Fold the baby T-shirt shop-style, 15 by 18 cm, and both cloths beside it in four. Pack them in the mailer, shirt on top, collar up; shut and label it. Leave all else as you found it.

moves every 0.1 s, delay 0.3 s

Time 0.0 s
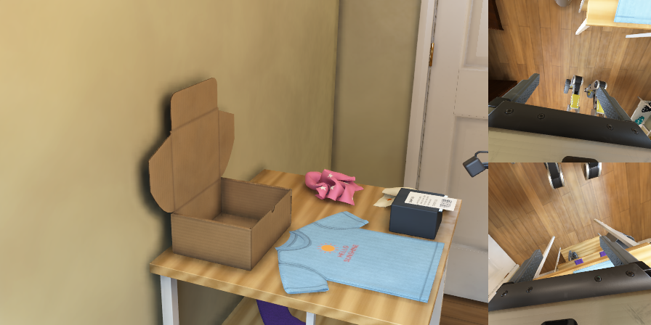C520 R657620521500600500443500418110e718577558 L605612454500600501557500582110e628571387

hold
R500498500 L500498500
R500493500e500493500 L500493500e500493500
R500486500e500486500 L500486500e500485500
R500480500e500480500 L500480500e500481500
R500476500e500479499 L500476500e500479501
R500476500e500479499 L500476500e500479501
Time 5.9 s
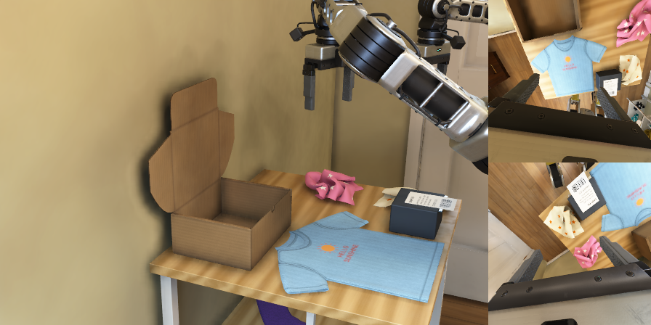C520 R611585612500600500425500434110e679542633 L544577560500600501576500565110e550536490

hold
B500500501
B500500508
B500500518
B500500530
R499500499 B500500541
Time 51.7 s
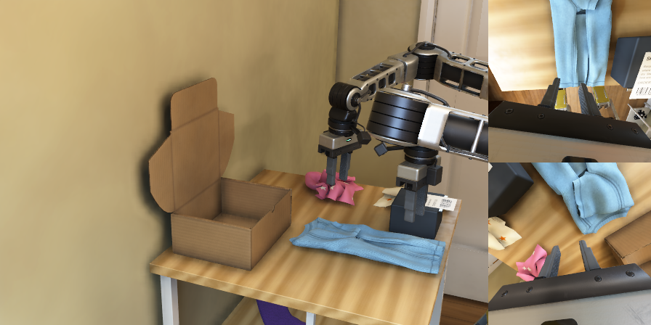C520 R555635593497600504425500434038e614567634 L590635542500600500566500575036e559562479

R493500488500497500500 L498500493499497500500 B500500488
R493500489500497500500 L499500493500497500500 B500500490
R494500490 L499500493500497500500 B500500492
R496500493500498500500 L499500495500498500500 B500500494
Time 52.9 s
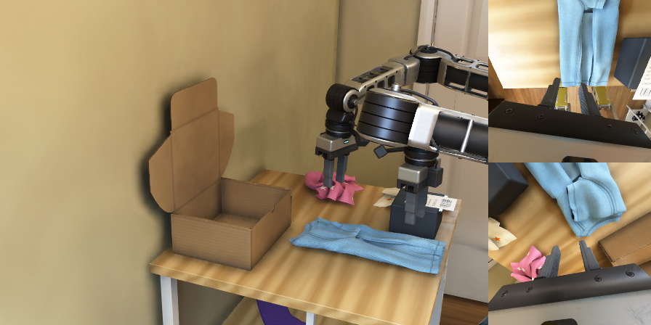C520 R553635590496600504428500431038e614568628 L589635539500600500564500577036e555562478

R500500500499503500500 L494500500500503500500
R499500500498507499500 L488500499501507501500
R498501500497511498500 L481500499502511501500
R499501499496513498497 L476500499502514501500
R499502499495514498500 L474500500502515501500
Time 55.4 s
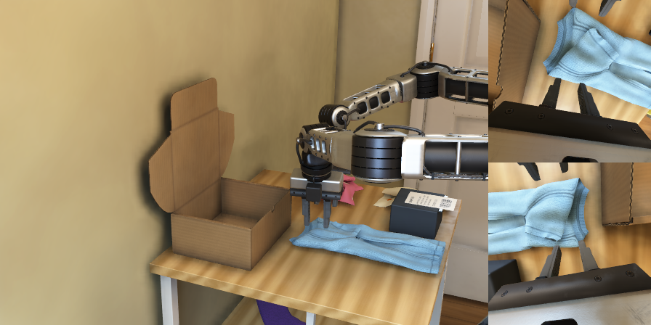C520 R548649587490596474405499532035e616579632 L538648558506599515595499469033e553578480

L499502502
hold
L500500500500500500500
R500500500
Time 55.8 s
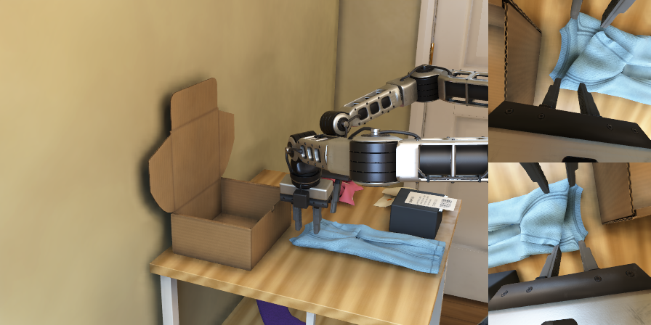C520 R547652586488595473409500541035e616581632 L534652562507598516591500459033e554583487

R500501500 L500500500
R501503500 L500502500
R501506499 L500505499
R502509499 L500509499
R502512499 L500512499
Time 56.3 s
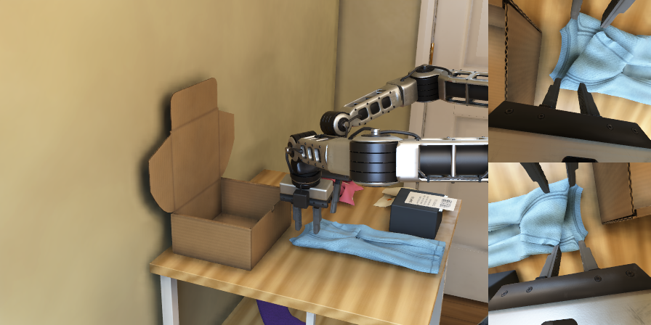C520 R547652586487595473409500541035e617581632 L534653561507598516591500459033e554583487

R502513500 L501513499
R502513500 L501513499
R502510500 L501510499
R501507499500500500497 L501507499
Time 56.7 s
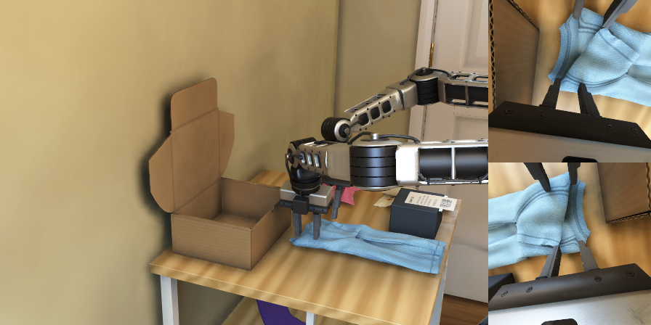C520 R548657586488595473409500541035e617583632 L534657561507598516591500459033e554585487

R500503499500500500496 L500504499
R500501500
R500500500500500500503
L500501500
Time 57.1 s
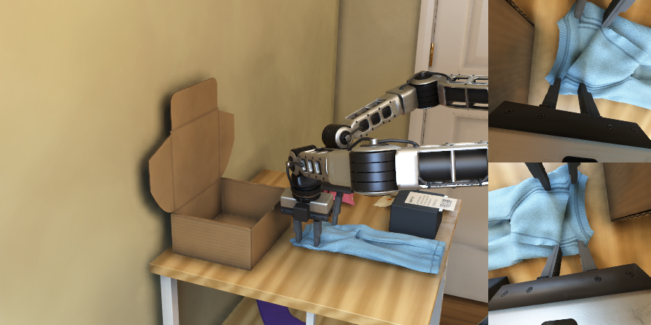C520 R549661586488595473409500541031e617586632 L535661561507598516591500459033e554587487

hold
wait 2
R501501500500500500494e498496499 L501502499500500500494
R502502499500500500490e499495500 L502502499500500500490
R502502499e501499501 L502502499
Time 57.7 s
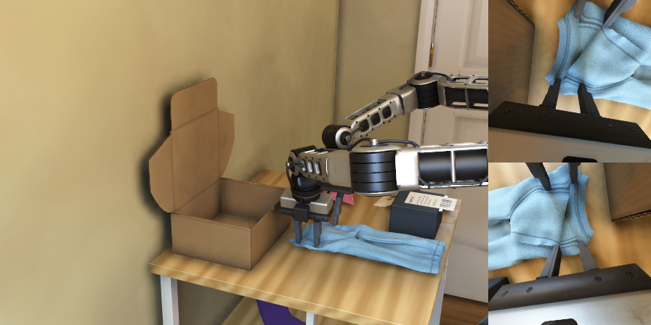C520 R549661586488595473409500541034e617586632 L535661561507598516591500459033e554587487

R502501499500500500496 L502501499500500500496
R503501499 L502501499
R503501499500500499496 L502502499500500500496
L503502499
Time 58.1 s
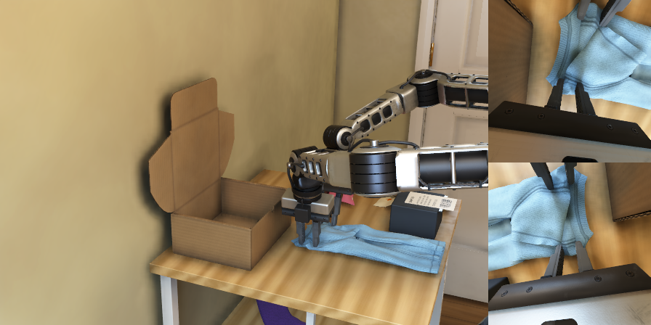C520 R549661585487595473409500541020e616585632 L535661560507598516591500459020e554588486

R501501499500500500495 L503502499500500500495
R502501499 L503501499
R503501499500500500497 L502501498500500500497
L502502498
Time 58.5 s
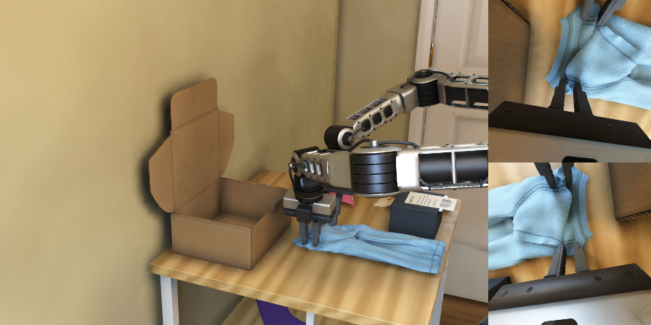C520 R550661585488596473409500541012e617584632 L536661560507598516591500459012e554587486

R502501499 L502502499
hold
hold
hold
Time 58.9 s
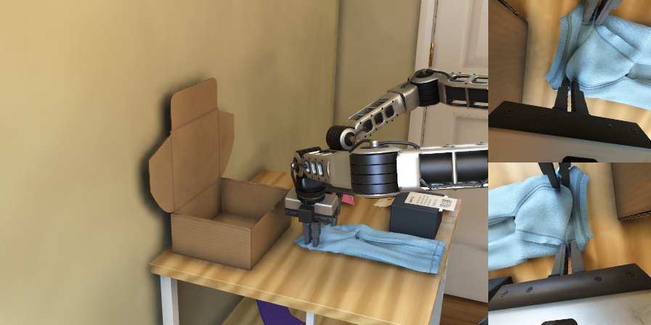C520 R551661584488595473409500541008e617584633 L537661560507598517591501459008e554587485

R500501500500500500495 L501502499499500499495
R501501500
hold
hold
hold
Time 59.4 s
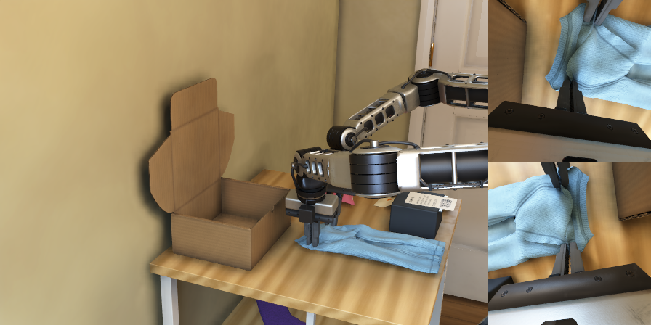C520 R552661584487595473409500541004e617584633 L537661559507598516591500459003e554587485

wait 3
R500497500 L501497499e500494498
R501492500 L502492499
R503486499 L503487499
R504483498 L504483498
R505482497 L505480498
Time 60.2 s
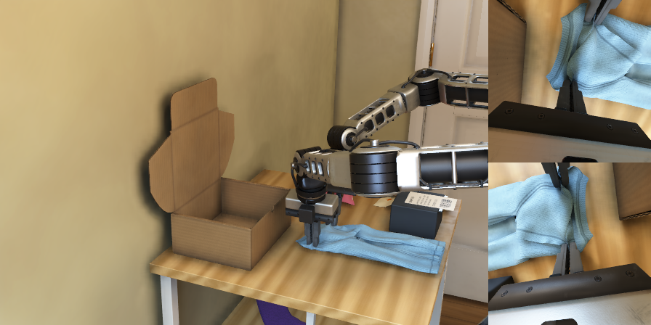C520 R552661584488596473409500541004e618584633 L538660559508598516591500459003e554586485

R506483497 L507481497
R507484497 L507483496
R507484496 L509484496
R509484495 L510483495
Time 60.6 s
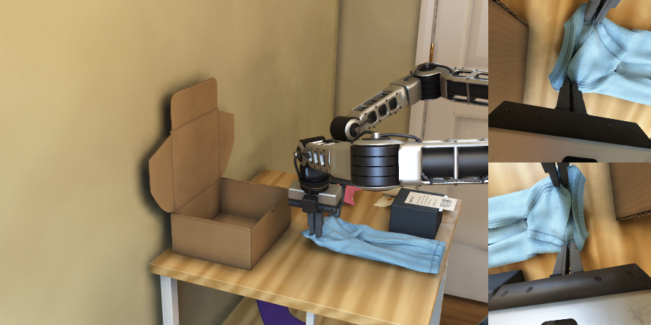C520 R554654584488595473409500541004e619580635 L539653559507598516591500459003e553582482

R510485496 L511484494e500488492
R511487495 L512485494
R511488495 L513486494
R512489495 L513488494
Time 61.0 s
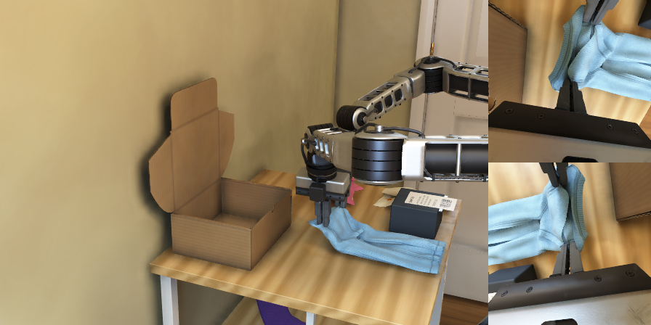C520 R557647582487595473409500541004e621576637 L543646557507598516591500459003e553578479

R512490494 L514489494
R513491494 L514490493
R514492494 L514491493
R514492494 L515492493
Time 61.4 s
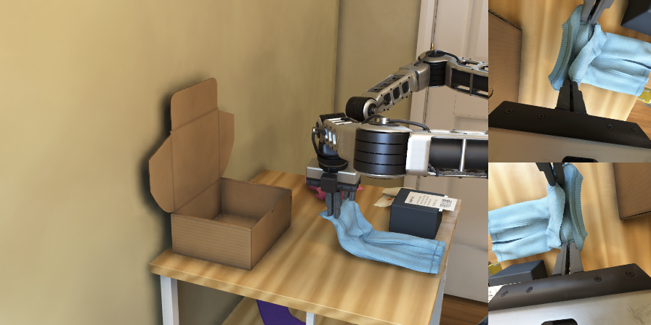C520 R562641580487595473409500541004e624572639 L549640554507598516591500459003e553574475

R515492493 L517492492
R516493493 L517492492e502492492
R515495493 L517494492e502493493
R513496494 L515496494e501496495
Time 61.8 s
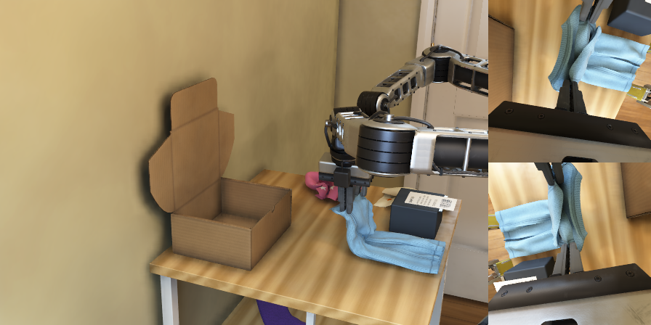C520 R568637577487595473409500541004e626570640 L555635551507598516591500459003e554572471

R510497495 L510497495e501497496
L505499497
hold
hold
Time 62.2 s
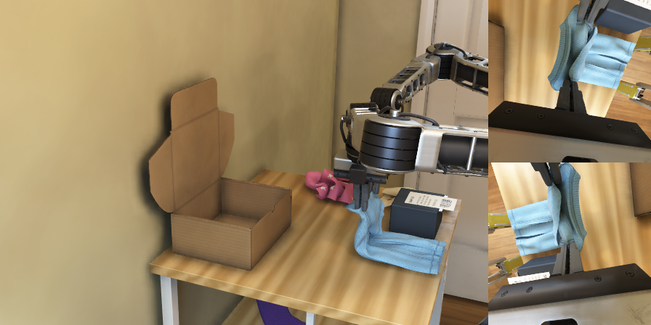C520 R575635574487595473409499541004e629568642 L563633548507598516591500459003e554569468

hold
hold
hold
hold
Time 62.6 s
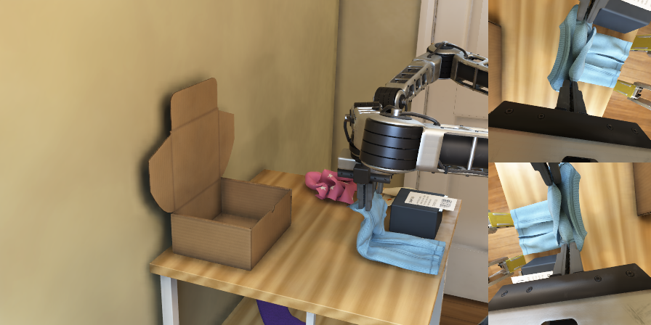C520 R576634573488595473409500541004e629568642 L564632547508598516591500459003e555569467

hold
R504501498 L504501498
R508501497 L508502496
R512502495e502495500 L512503494
R514503493e502496501 L515504493
R515504493e501499500 L516505492
R515505494 L516506492
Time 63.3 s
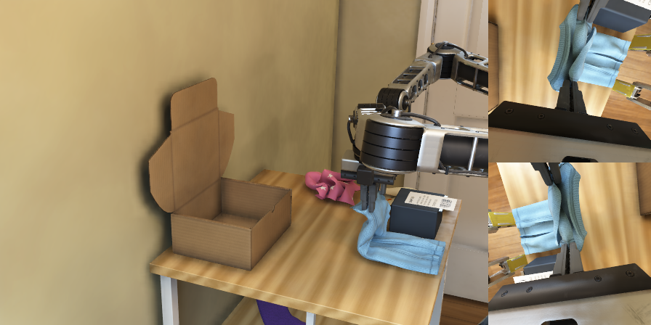C520 R578635572488595473409500541004e629568642 L566633546508598516591500459003e555569467

R515506494 L516506492
R514506493 L516507493
R514507494 L515508493
R514507494 L514508493
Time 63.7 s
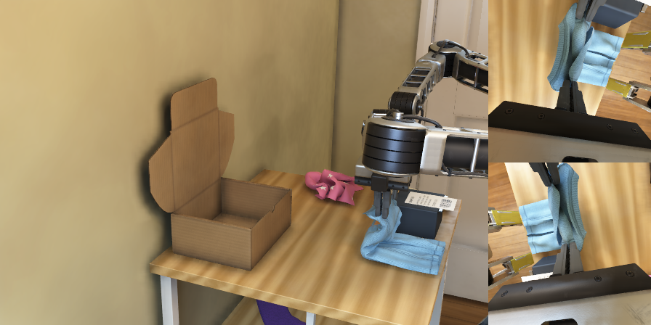C520 R585637569487595473409499541004e630567642 L573635543507598516591500459003e555570465

R513507494 L514509493
R513508494 L514510493
R513510494 L514511494
R512511495 L513512494
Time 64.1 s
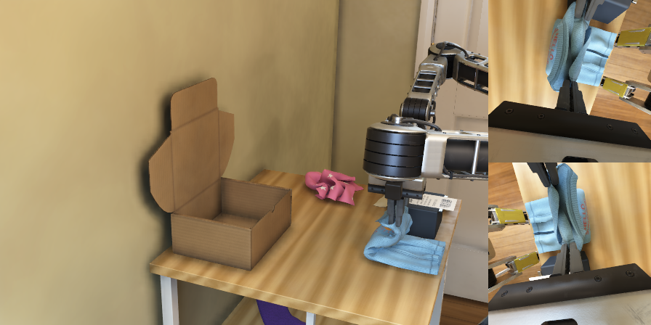C520 R591640567487595473409500541004e631568643 L580639540508598516591500459003e555571464

R511512495 L512513494
R511512495 L512513494e500504504
R511513495 L511514495
R510513495 L510514496
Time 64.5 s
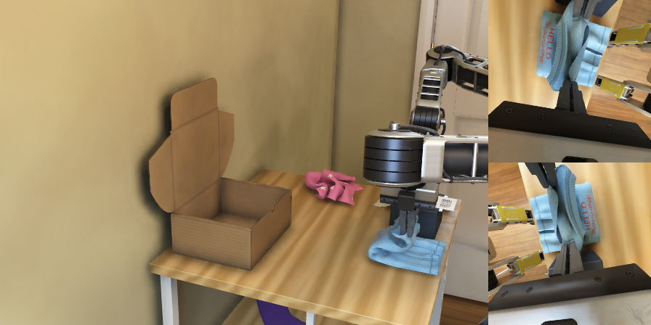C520 R596644564488595473409500541004e630570643 L586644537508598516591500459003e555574463

R509514496e495505497 L509515495
R508515497e495507496 L508515496
R506512497 L506513497
R505509498 L504510498
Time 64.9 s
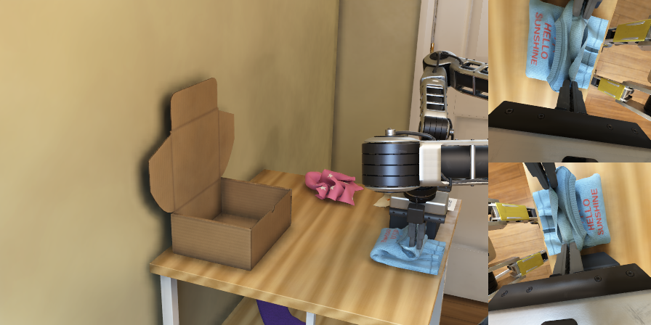C520 R601650562488595473409500541004e628574642 L591650535508598516591499459003e554576465

L502505499
L501502500500500501500
L500500500
hold
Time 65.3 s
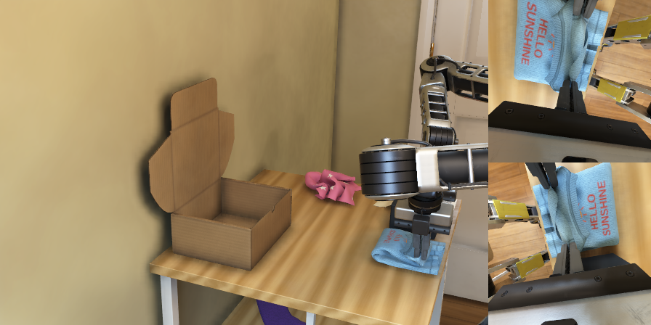C520 R603655561488595473409500541004e627577641 L593655534508598516591499459003e554580465

hold
R500501500
R500501500500501499510 L500500500500500499510
R501500500500500499505 L501500499499500499505
R503500499500500499512 L503500499499500498507
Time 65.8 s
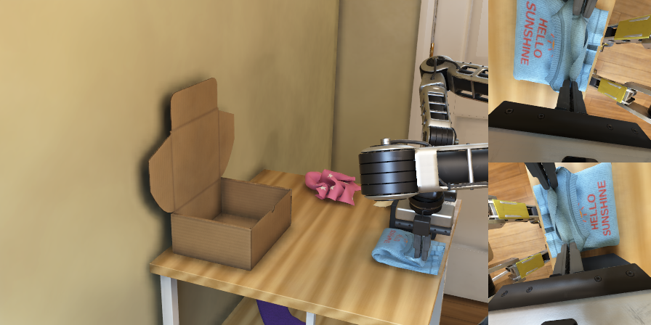C520 R603655561488595473409500541004e627577641 L593655534507598516591500459003e554580466

R505500498499500498500 L505500498499500498500
R506500497498500497516 L506500497499500497515
R507500497498500497500 L507500497499500497500
R508500496499500496505 L508500497498500497505
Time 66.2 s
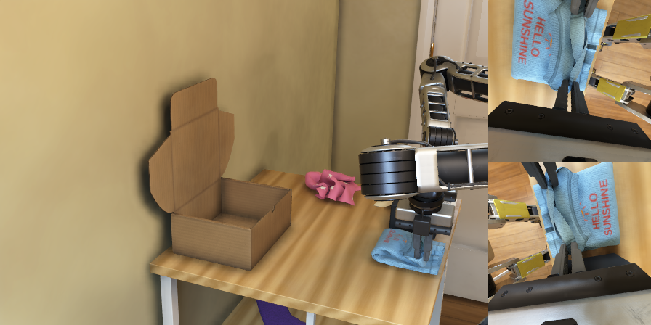C520 R604655561489596473409501541020e627577641 L594655533509598515591498459020e554580466

R509500496498500495500 L509501496498500495500
R510500495497500494500 L510501495498500494500
R511501495497500494500 L512500494497500494500
R512501494497500493500 L513500494496500493500
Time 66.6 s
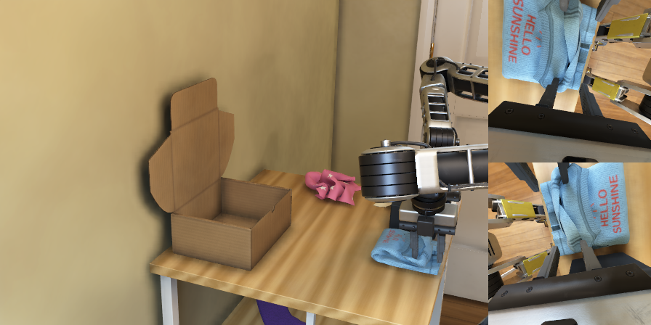C520 R607655559494595471409506541041e627578641 L597655532513598513591494459040e554581466

R513501494497500493500 L512501495497500493500
R513500494497500494500 L512501495497500493500
R514500494497500494500e499501499 L512501494497500493500
R512500495497500493500 L511500495497500494500
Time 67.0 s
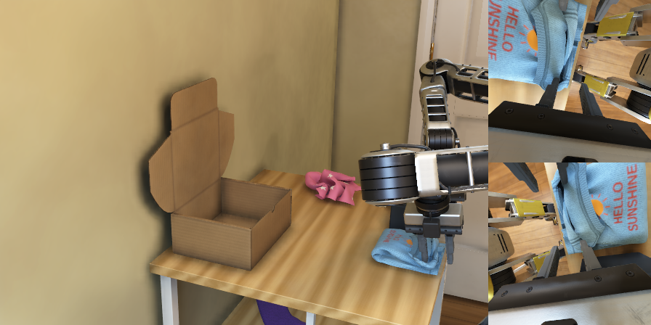C520 R612655557503594467410517541041e627580641 L602655530522597509590483460040e554583465

R509499496497500494500 L508499496497500495500
R506494497498500495500 L506494497498500495500
R504486498499500496500 L505486498498500496500e500492500
R501481499 L501481499e499485499
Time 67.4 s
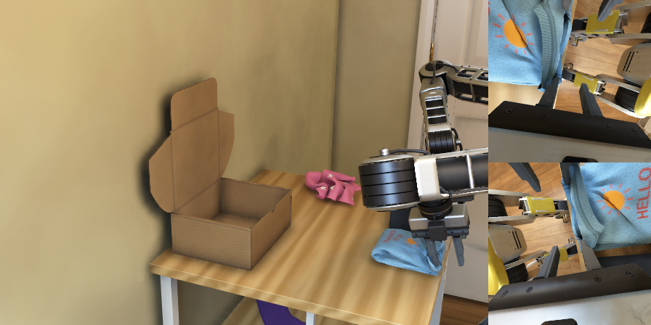C520 R617655555512592462412527540041e627581641 L607656527532595505588472461040e554585465

R498481501500500502500 L497480502501500502500e499485499
R492481504502500505500 L491480504502500504500
R486479507503500506500 L485479507503500505500
R483481508502500505500 L483482508503500506500
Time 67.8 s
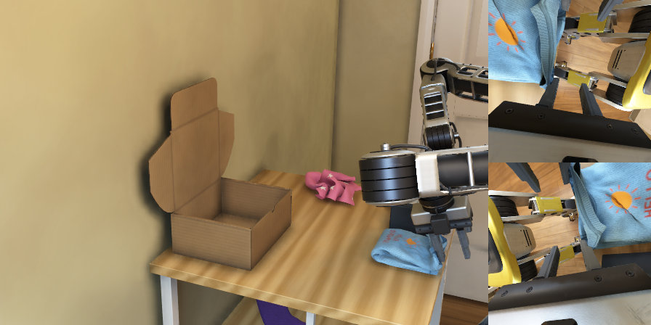C520 R619650554517590461414533539041e628578642 L609650527537593502586467461040e554581465

R484486507502500504500 L485486507502500505500
R489491504 L489491505
hold
R499500501
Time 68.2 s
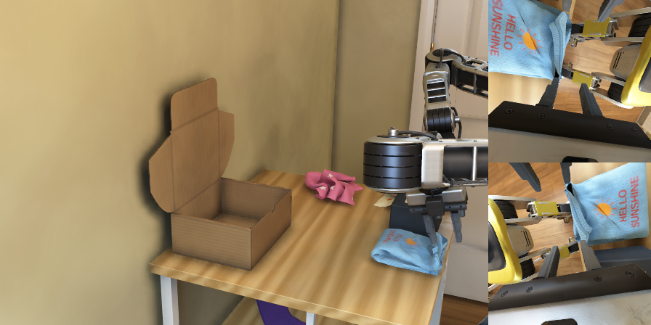C520 R614641556509593463412525540041e630572643 L603642529530595506588475460040e555575463

R500500501500500501500
R500500500 L500500500
hold
hold
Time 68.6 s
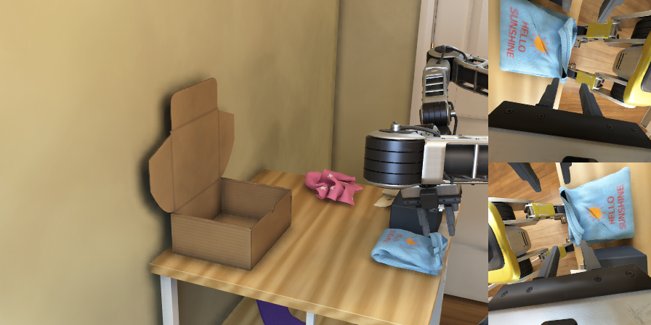C520 R611639557508593464411523540041e630571643 L600639530528596507589477460040e555574463

R497498505500499500500 L498500502499497501500
R493495511501498501500 L497500504498493502503
R489491518501498502500 L495500505496489502500
R486489521501497503500 L494501506495486503506
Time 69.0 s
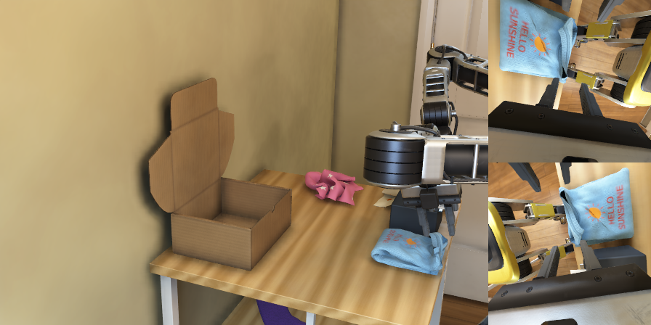C520 R611639557507593464411522540041e630570643 L600639530528596507589477460040e555574463

R485489522501496503500 L494501507495484503500
R485490523501497502500 L494501507495484503508
R485490522501497503500e513495505 L494500507495484503500
R485491521501497503500e511495504 L495500508495484503500
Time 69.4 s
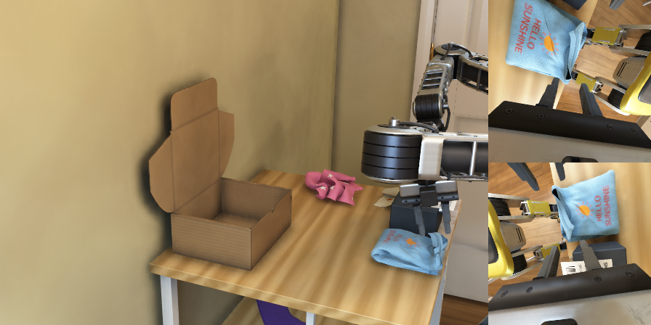C520 R607636564505594466409519537041e636569646 L598640532524597505595478475040e554572466

R485493520501497503500e509496503 L495501508495485503500
R484493520501496503500e507500503 L496501507495485502504
R485494519501496503500e504500501 L496501507495484502500
R485495518501497502500 L496501507495484503500
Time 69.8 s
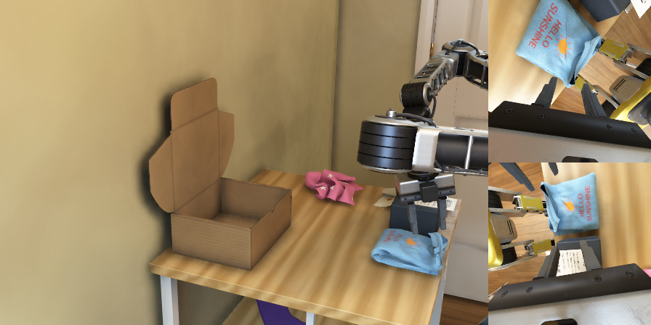C520 R600631574503594467407515533041e642568648 L596640536518598503598482501048e554570471

R484497517502497503500 L496501508495485503500
R484498516502497503500 L497501508495485503504e501494515
R484499516501497502500 L498501508495484502500e502495516
R484499515500496502497 L499502508495484500500e502497514
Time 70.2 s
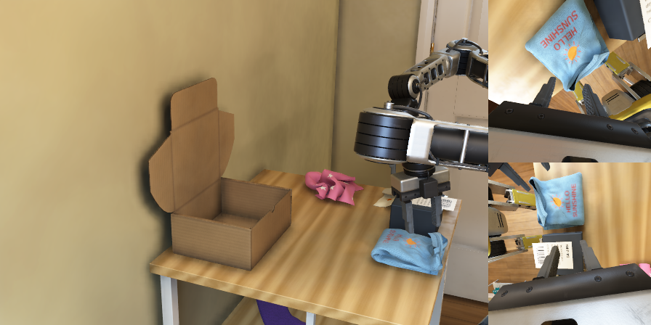C520 R593628582501595468405511528041e644567649 L594640539514599499596486526052e554568477

R484500514500496503500 L499503509494485499500
R484501514501496503500 L499504510494485499504
R484501515501496502500 L500506511494485498500
R484501514501496502500 L501507511495484498500
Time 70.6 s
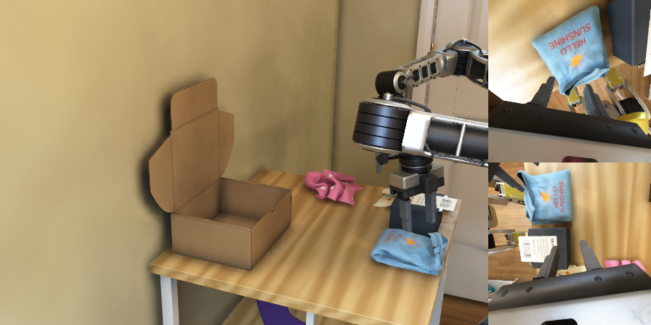C520 R586628589499595470403507523039e644568649 L593641543513599495587491549056e555567484

R485501513501496502500 L501508510495484498500
R484501511500497502500 L501508509495485499504
R483500510500497502497 L501509506494485499500
R483500510501496502500 L501509503495486498500
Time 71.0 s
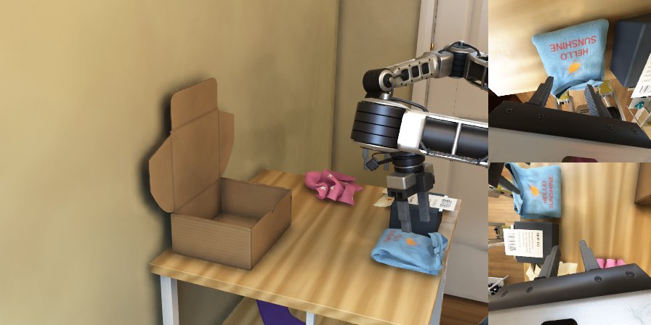C520 R579628596498596471401503517038e642569649 L593643547518598489572495569060e555569491

R482500509501496501500 L501510501497489498500
R481500509500497500500 L501512500499492498500
R482500508500497500500 L501513500499493499500
R484500507500496500500e488498493 L502512499499493499500
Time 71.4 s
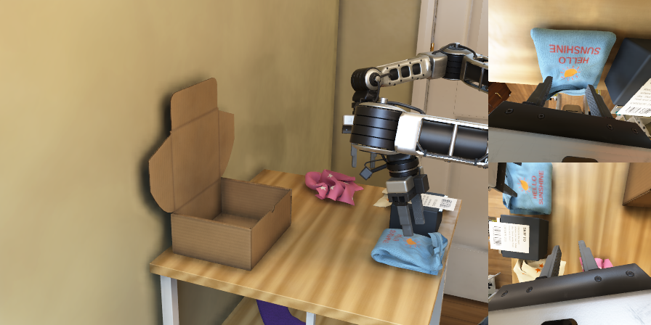C520 R572628600497596471401500511035e638570647 L593647550523596485555500584064e556572495

R489500505500497501497 L503509498500495499500
R495500502 L504506498500496499500
R499500500500499500500 L507505497
R500500500 L510503495
